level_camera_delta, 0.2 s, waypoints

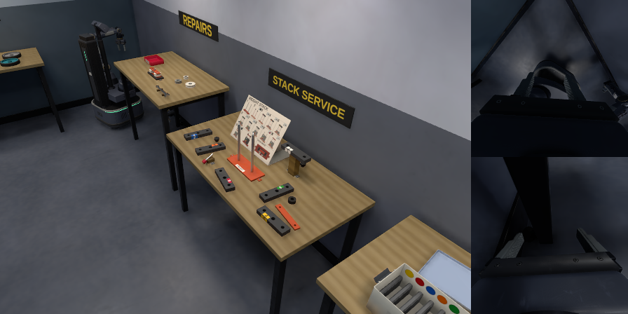R -704 1822 3307, 51 51 -70, -81 0 -59, 110. L -1347 1194 3881, 0 100 0, 98 0 -22, 62. Base. Camera 1897, 0 58 81, 100 0 0

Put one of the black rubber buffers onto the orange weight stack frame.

R504501496499500499500 L500500500500500500500 B500500500
